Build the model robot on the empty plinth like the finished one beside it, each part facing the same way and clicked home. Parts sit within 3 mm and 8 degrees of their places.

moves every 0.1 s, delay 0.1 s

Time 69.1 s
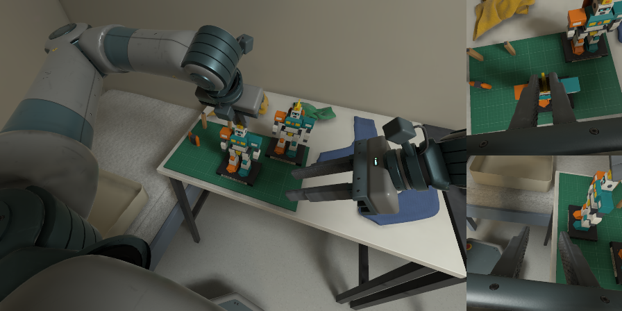C548 R528594311431566529538500592046e623490254 L503592360520585549592501462016e415548364

hold
L500496497500500500514
hold
hold
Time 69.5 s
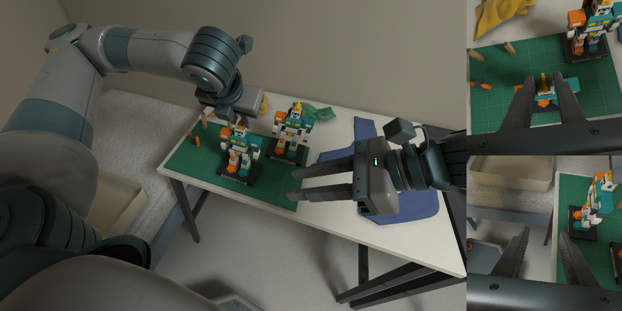C548 R528594311431566529538500592046e623490255 L503591360520584550592500462030e415548364

L500499499
L500498500
L500490498
L498480499
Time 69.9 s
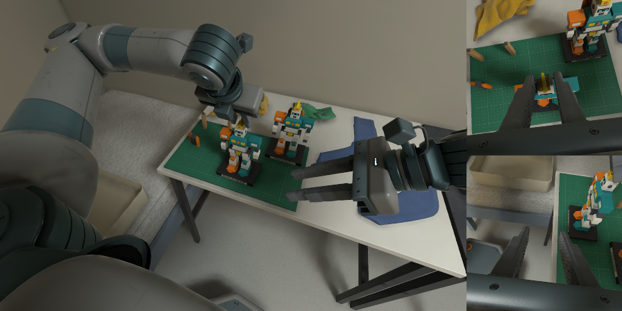C548 R528594312431566529538500592046e623490255 L503591360520585549592500462030e415547364

L491474511500502500500
L481475525501503500540
L467486535501505499540
L457498536502506499533
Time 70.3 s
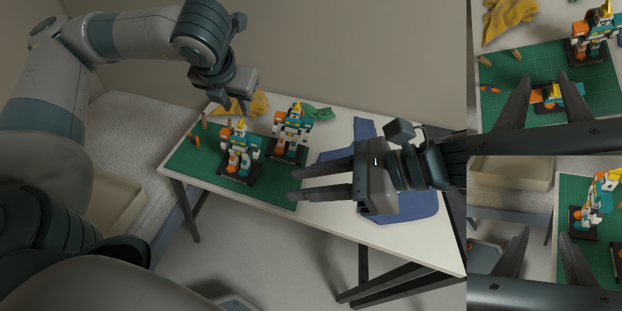C548 R528594312430566529538500592046e623490255 L497583367522584549591501459071e404545360

L451511534503506499500
L450519530503507499500
L452526527503507498500
L454530525503508498500
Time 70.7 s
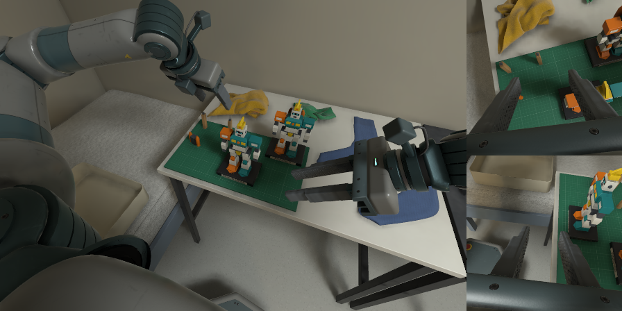C548 R528594312431566529538500592046e623490255 L480589379527583549587500451075e380551345

L457535523503508498500
L460540520503508499500
L465546517503507499500
L470549514503506499500
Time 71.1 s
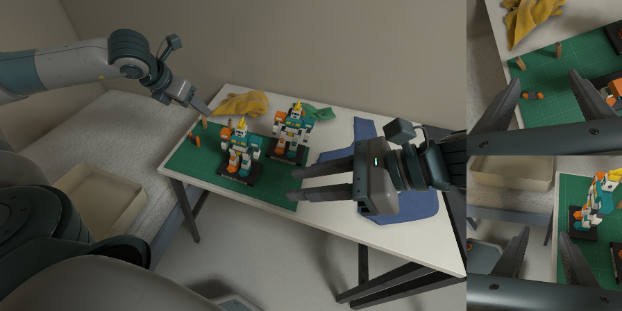C548 R528594312431566529538500592046e623490255 L466603387533581549582500443075e363553328

L477551510502506498500
L484550507502505499500
L491543503501503499500
L497533500501502500500
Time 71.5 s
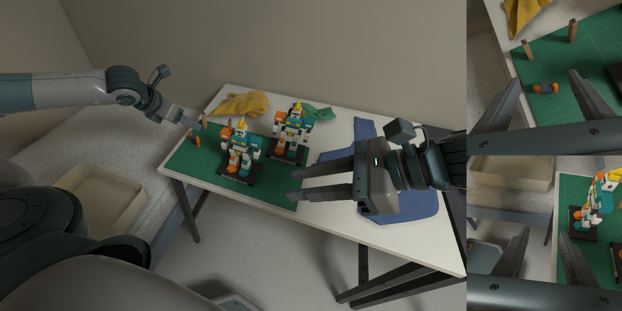C548 R528594312431566529538500592046e623490255 L460620390538579548579500438075e359553321

L499519499
hold
hold
hold
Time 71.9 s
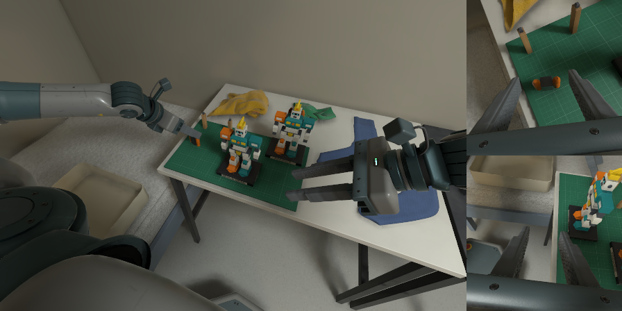C548 R528594312431566529538500592046e623490255 L459626390538579548578501437075e359554321

hold
hold
L501498499
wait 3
L504510503500500499500
L507521506
L509529508
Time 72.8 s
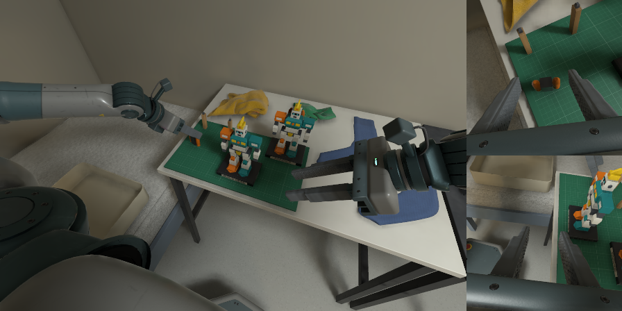C548 R528594312431566529538500592046e623490255 L460628391539579548578500437075e360555323

L508527508
L506518506
L503509502500500500500
L501502500
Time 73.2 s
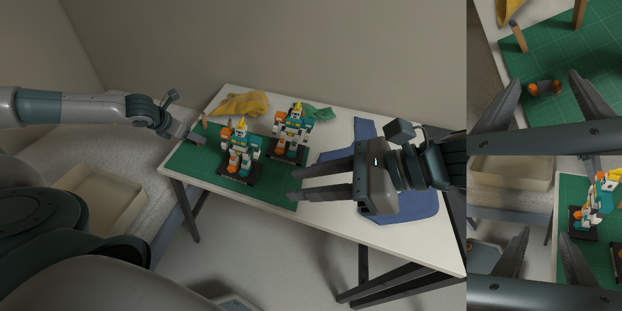C548 R528594312431566529538500592046e623490255 L462636394539579548578500437075e363558327

hold
hold
L500499499500500500460
L500499499500500500460
L500499499500500500460
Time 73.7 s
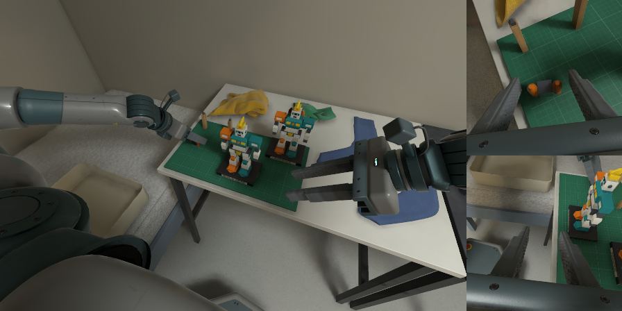C548 R528594312431566529538500592046e623490255 L462637394539579548578500437057e363558327

L500499499500500500490
L501497499500500500490
L504490503500500500490
L509480506
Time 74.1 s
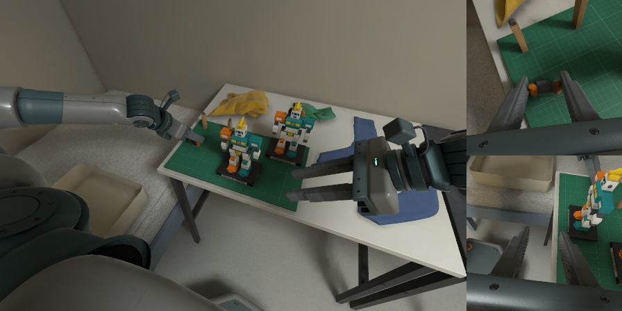C548 R528594312431566529538500592046e623490255 L463636394539579548578499437049e363558327

L520467509500498500500
L531457507501496500500e519499524
L540452501501494500500e528499531
L545450495501492501500e533500536
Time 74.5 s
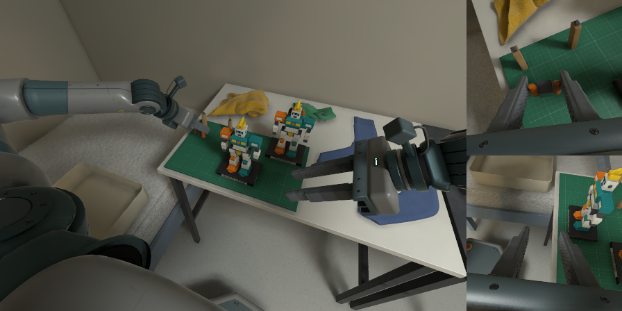C548 R528594312431566529538500592046e623490254 L471623397537579549580499440049e368558333

L548450487500492500500e541500539
L547456482500491500500e545498540
L547459477500491500500e548497540
L546461472500491500500e554495540
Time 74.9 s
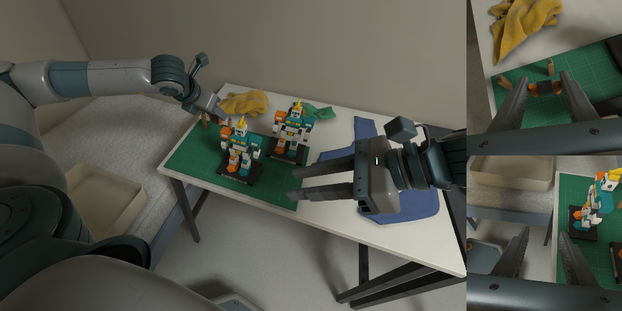C548 R528593312431566529538500592046e623489254 L488607392532579553586500449049e382557347

L546465466500492500500e560494539
L544471461500492500500e564490537
Re502503500 L537482456500493500500e562493531
L527492454500494501500
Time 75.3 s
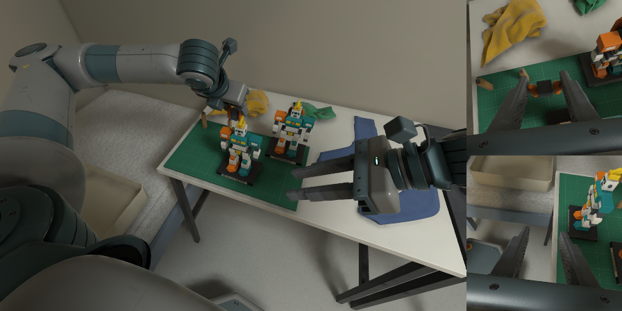C548 R528593312431566528538500592046e622489254 L503596379526579556591499458049e403553359

L514503461
L504511471500498500500
L499510484
hold
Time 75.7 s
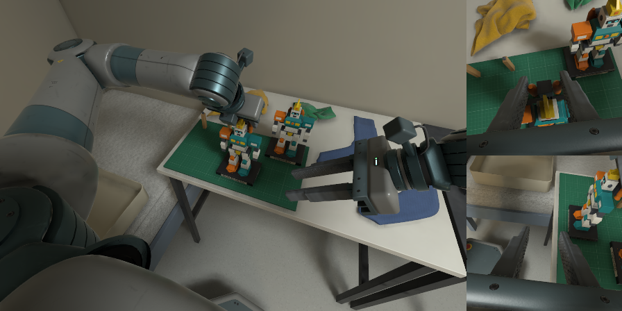C548 R528594312431566529538500592046e623491254 L506599368524579557592500461049e413556363

hold
hold
L500503500
L500507500
L500510500
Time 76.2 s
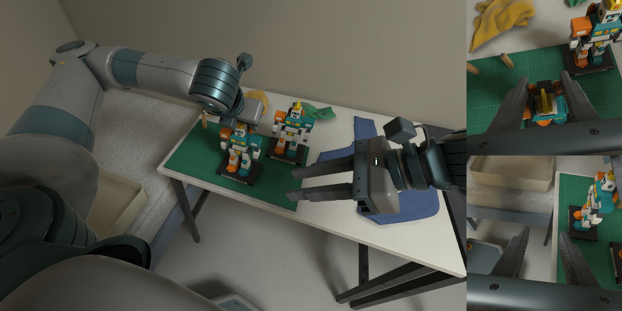C548 R528594312431566529538500592046e623491254 L506600368524579557592500461049e413557363

L500511499
L500512499
L500514499
L500516499
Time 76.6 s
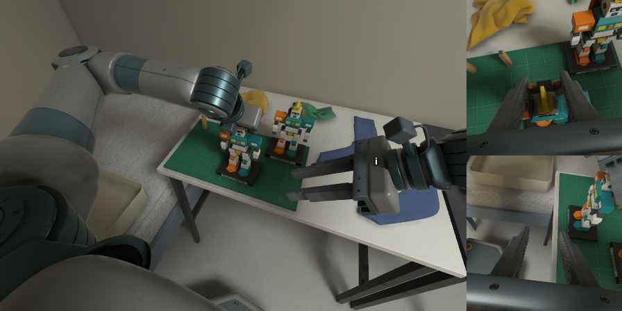C548 R528594312431566529538500592046e623491254 L506604369524579557592499461049e412559363

L500521499
L500522499
hold
hold
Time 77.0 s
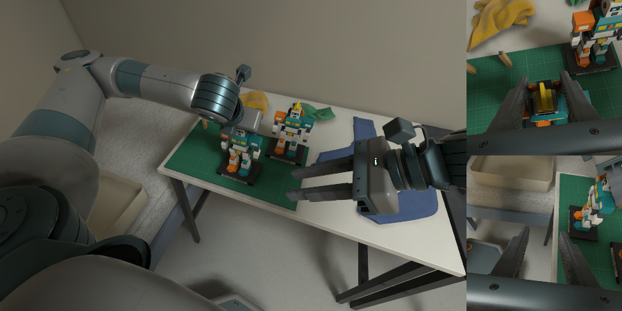C548 R528594312431566529538500592046e624491256 L506605370525577559592500461050e413561364

hold
hold
L500509499e500498500
L500499499
L500497499
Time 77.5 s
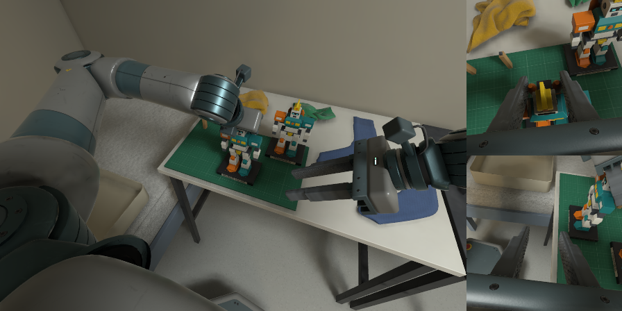C548 R528594312431566529538500592046e624491256 L506605370525577559592500462049e413560364

hold
hold
hold
hold
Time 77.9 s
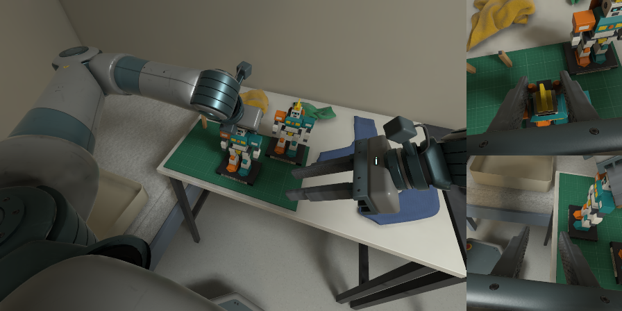C548 R528593312431566529538500592046e623490254 L506604369525578557592500461049e412559363

hold
L500497498499500501515
hold
hold
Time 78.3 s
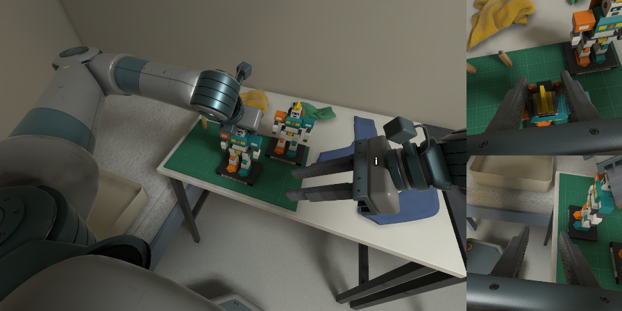C548 R528594312431566529538500592046e623490254 L506604369524578557592500461064e413558363

hold
L500496498
L499487497
L496476502
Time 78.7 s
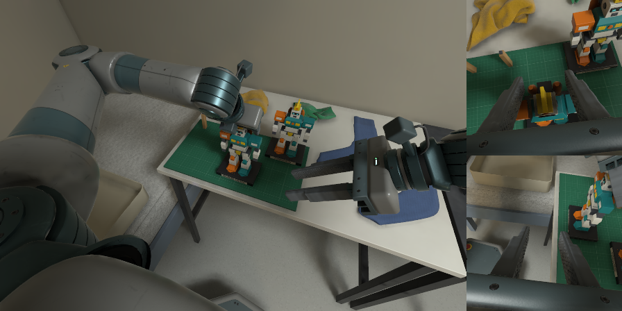C548 R528594312431566529538500592046e623491254 L506603368524579557592500461064e413558363

L490468515
L480467527
L467472534
L456481533e443492472
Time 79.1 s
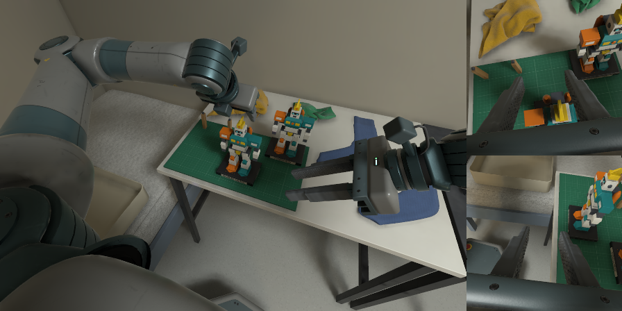C548 R528594312430566529538500592046e623491254 L500592376524579556592500461064e403552360

L448488529e437496466
L444493522e436497460
L441496516
L442498509
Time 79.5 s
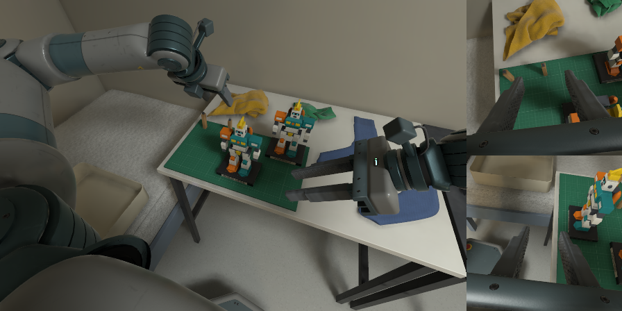C548 R528593312431566529538500592046e624490254 L481589385524579556592500461064e382550346

L444498501
L452498495
L463498491
L476498492
